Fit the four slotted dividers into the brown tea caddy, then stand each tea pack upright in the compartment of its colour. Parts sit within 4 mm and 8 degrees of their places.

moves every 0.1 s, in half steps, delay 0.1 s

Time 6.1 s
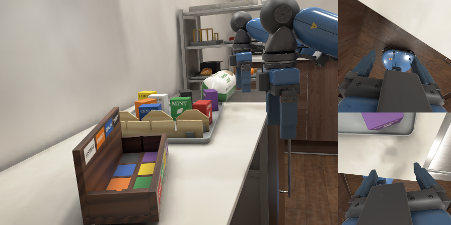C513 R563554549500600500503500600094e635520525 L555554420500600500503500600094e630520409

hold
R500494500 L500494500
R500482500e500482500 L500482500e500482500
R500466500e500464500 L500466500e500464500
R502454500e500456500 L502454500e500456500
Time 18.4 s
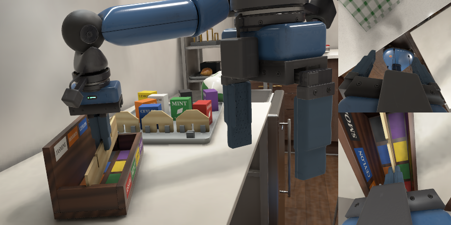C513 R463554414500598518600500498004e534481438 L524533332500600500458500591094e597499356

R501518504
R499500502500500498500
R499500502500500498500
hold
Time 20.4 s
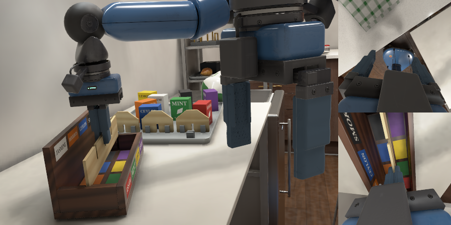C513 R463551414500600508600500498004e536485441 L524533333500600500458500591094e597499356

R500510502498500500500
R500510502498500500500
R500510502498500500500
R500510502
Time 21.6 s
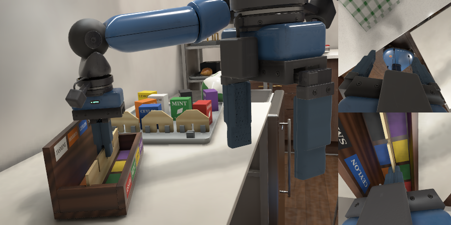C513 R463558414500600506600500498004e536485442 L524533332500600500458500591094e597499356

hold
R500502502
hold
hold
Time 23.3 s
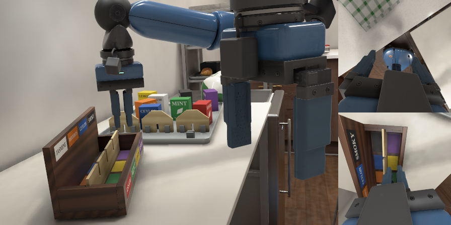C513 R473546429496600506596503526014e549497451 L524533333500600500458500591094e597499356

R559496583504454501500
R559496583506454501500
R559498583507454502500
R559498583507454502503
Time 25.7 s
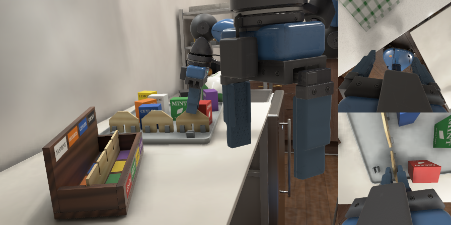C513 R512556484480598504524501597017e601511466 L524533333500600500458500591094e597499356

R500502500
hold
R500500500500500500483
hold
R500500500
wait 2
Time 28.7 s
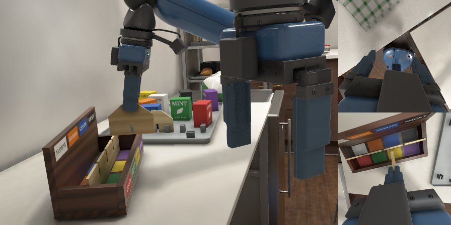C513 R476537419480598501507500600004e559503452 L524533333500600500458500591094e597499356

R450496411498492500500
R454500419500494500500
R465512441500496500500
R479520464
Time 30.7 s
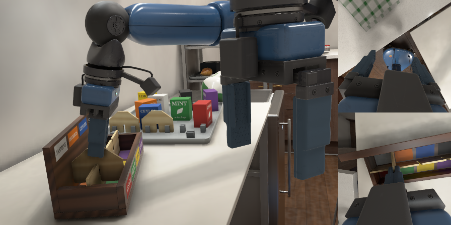C513 R463552396479598501502499600004e544490437 L524533332500600500458500591094e597499356

R502514501500500498510
R502506500
hold
R500498500
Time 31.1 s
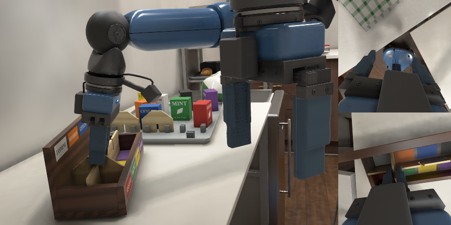C513 R463555396480598501502500600014e543489437 L524533333500600500458500591094e597499356

hold
hold
hold
R501478506
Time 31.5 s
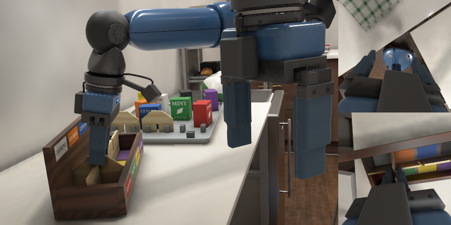C513 R463555397480598501502500600014e543489437 L524533333500600500458500591094e597499356

R504460516
R513460546500504500500
R521470577500506500500
R525482595500506500500
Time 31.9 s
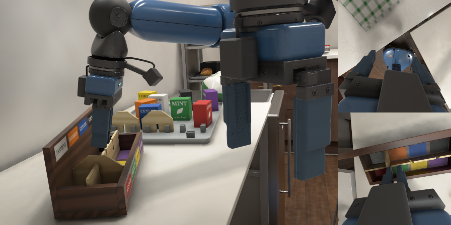C513 R465547404479598501504500600014e546493440 L524533332500600500458500591094e597499356

R527492603500506500500
R527496605500508500500
R527498603500508500500
R527498603500506500500
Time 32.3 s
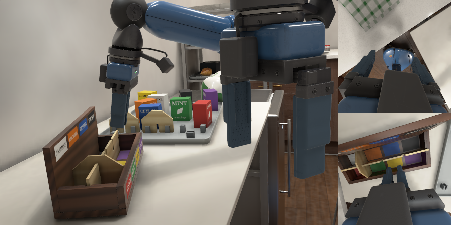C513 R470545423479598501508500600014e555501452 L524533333500600500458500591094e597499356

R527496603502506500500
R527496603502508500500
R527496603500508500503
R527496603500508498500
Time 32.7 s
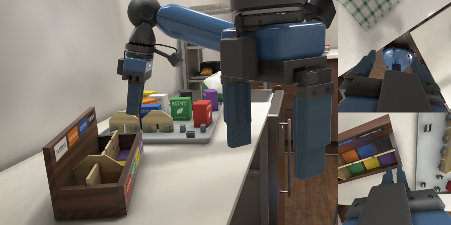C513 R476544449479598502514501599014e564506461 L524533332500600500458500591094e597499356

R527498603502508500500
R527498603502506500500
R527496603500506500500
R526496599500508500500
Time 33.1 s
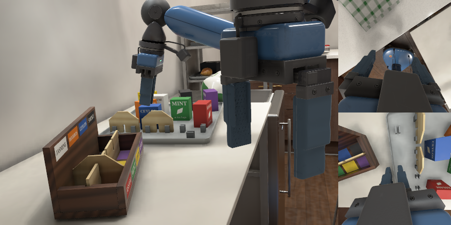C513 R482544472480598503519501598017e570508467 L524533333500600500458500591094e597499356

R524502591502506500500
R516512566502504500500
R509522537
R504516516
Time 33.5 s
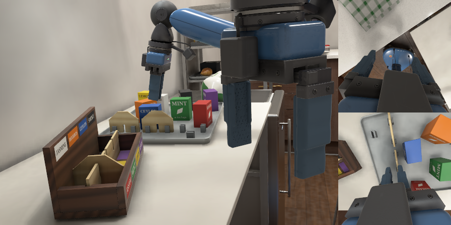C513 R486545489480598504523501597017e574509471 L524533333500600500458500591094e597499356

hold
R500500500
R502500500500502500500
hold
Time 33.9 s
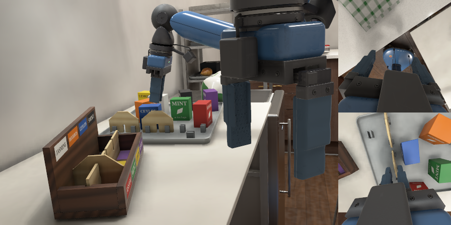C513 R487547491480598504523500597017e574509472 L524533332500600500458500591094e597499356

hold
R500512500
R498528500
R500534500
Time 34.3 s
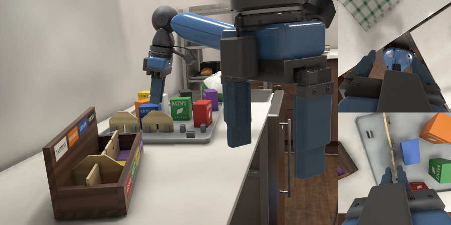C513 R487549491480598504524501597017e574509472 L524533333500600500458500591094e597499356

R500532500
R500528500
R500522500500500500483
R500510500
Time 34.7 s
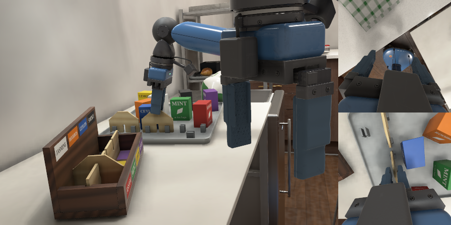C513 R487556491480598504524501597017e576509471 L524533333500600500458500591094e597499356

R500504500
hold
hold
hold
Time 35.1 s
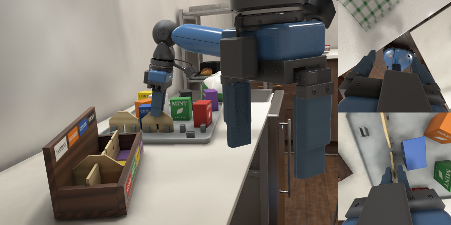C513 R487557491480598504524501597017e576509471 L524533333500600500458500591094e597499356

hold
hold
hold
R502478500
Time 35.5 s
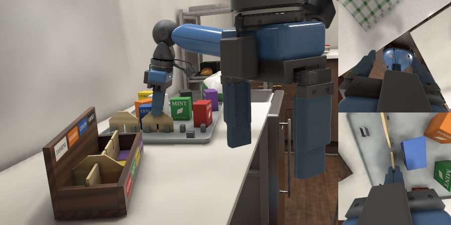C513 R486557491480598504524501597004e576509471 L524533333500600500458500591094e597499356

R500456500
R499438494
R496430484500498500500
R488440458500496500500
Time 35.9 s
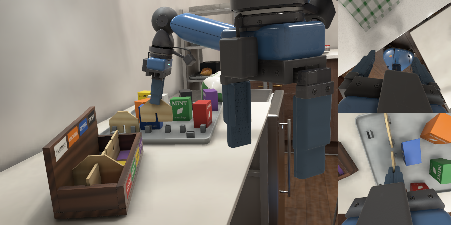C513 R486546490480598504524501597004e574509472 L524533333500600500458500591094e597499356

R479460429500494500500
R473478412500492500500
R471490406500492500500
R471496404500492500500
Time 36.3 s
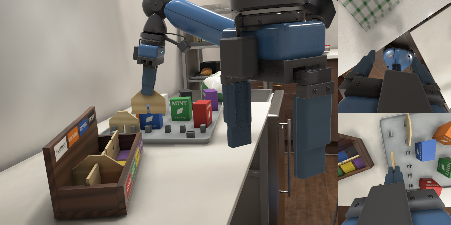C513 R481539474479598504519500598004e570508469 L524533333500600500458500591094e597499356

R471496404500492500500
R471494406498492500500
R471494406498492500500
R471494404498490500500
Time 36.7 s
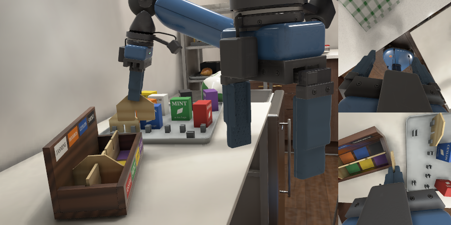C513 R475538452479598503513500599004e563506463 L524533333500600500458500591094e597499356

R471494404498490500500
R471494404500492500500
R471494404500492500500
R472496410498492500500
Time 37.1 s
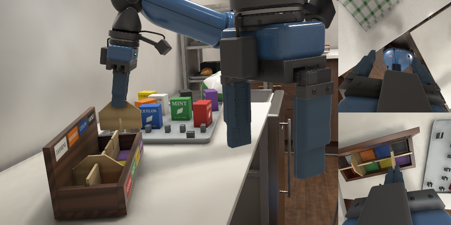C513 R468537431480598502506500600004e555501455 L524533333500600500458500591094e597499356

R476500419498494500500
R484510442500496500500
R490518467500496502500
R497514486
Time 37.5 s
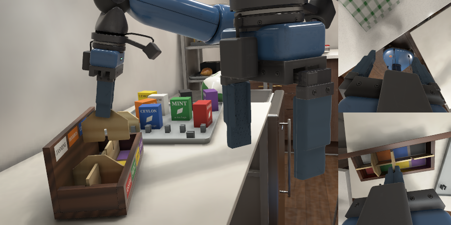C513 R464538415480598501502500600004e548496447 L524533332500600500458500591094e597499356

R500504498498500500500
hold
hold
R500506500
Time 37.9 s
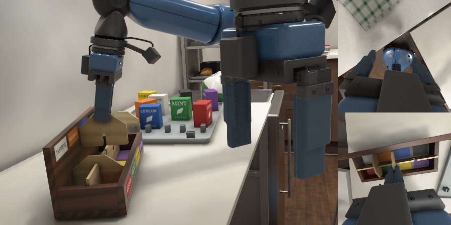C513 R463540414479598500502501600004e548496446 L524533333500600500458500591094e597499356

R498514500502500500500
R498520500
R500524500
R500532500
